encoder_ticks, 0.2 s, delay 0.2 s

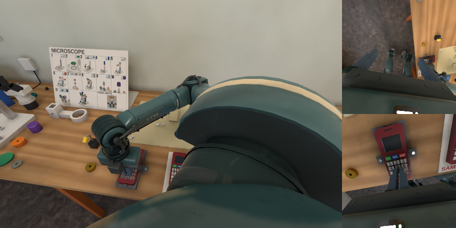R joints 55 51 -74 132 -114 95 141, 313 -171 824, 0 0 -100, -90 -43 0, 5. L joints 121 24 -98 83 -63 98 -122, 470 97 1120, 0 0 -100, 0 -100 0, 110. Torso joints 353. Base. Head -57 43. Camera 74 -69 1287, 40 -61 -68, -84 -55 0
2678,2629,1202,3547,751,3129,3653,5,3425,2325,928,2990,1335,3165,664,110,353,0,0,2048,1400,2538

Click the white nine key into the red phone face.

2713,2716,1245,3465,824,3098,3601,23,3425,2324,928,2988,1336,3166,663,110,353,0,0,2048,1401,2537
